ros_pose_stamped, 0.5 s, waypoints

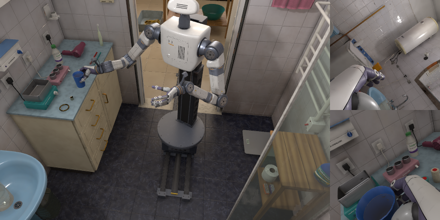R 546 -513 1025, 81 -33 -48, -38 -93 0, 56, tips 15 9 124, 21 80 125, 4 80 125, -13 79 122, -27 83 109. L 509 78 1151, 54 -83 12, -83 -55 -8, 96, tips 15 12 123, 21 -106 124, 4 -106 125, -13 -107 122, -28 -104 102. Base. Camera 1282 658 2054, -57 -37 -73, -54 84 -1
right_pose: {position: {x: 0.5465, y: -0.5131, z: 1.0246}, orientation: {x: 0.845, y: -0.166, z: 0.498, w: 0.099}}
right_gripper: {position: 0.0560}
right_thumb: {thumb_x: 0.0153, thumb_y: 0.0092, thumb_z: 0.1244}
right_index: {index_x: 0.0208, index_y: 0.0800, index_z: 0.1255}
right_middle: {middle_x: 0.0037, middle_y: 0.0803, middle_z: 0.1251}
right_ring: {ring_x: -0.0130, ring_y: 0.0788, ring_z: 0.1218}
right_little: {little_x: -0.0273, little_y: 0.0831, little_z: 0.1091}
left_pose: {position: {x: 0.5093, y: 0.0784, z: 1.1509}, orientation: {x: 0.571, y: -0.338, z: 0.672, w: 0.330}}
left_gripper: {position: 0.0960}
left_thumb: {thumb_x: 0.0150, thumb_y: 0.0120, thumb_z: 0.1231}
left_index: {index_x: 0.0211, index_y: -0.1056, index_z: 0.1242}
left_middle: {middle_x: 0.0040, middle_y: -0.1062, middle_z: 0.1253}
left_ring: {ring_x: -0.0126, ring_y: -0.1069, ring_z: 0.1215}
left_little: {little_x: -0.0282, little_y: -0.1044, little_z: 0.1022}
base: {forward: 0.0000, left: 0.0000, turn_left: 0.000}

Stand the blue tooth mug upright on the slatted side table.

right_pose: {position: {x: 0.5460, y: -0.5139, z: 1.0249}, orientation: {x: 0.845, y: -0.166, z: 0.498, w: 0.098}}
right_gripper: {position: 0.0410}
right_thumb: {thumb_x: 0.0164, thumb_y: 0.0278, thumb_z: 0.1223}
right_index: {index_x: 0.0206, index_y: 0.0693, index_z: 0.1244}
right_middle: {middle_x: 0.0039, middle_y: 0.0747, middle_z: 0.1240}
right_ring: {ring_x: -0.0127, ring_y: 0.0766, ring_z: 0.1216}
left_pose: {position: {x: 0.5092, y: 0.0773, z: 1.1511}, orientation: {x: 0.571, y: -0.337, z: 0.672, w: 0.329}}
base: {forward: -0.0022, left: -0.0011, turn_left: 0.252}
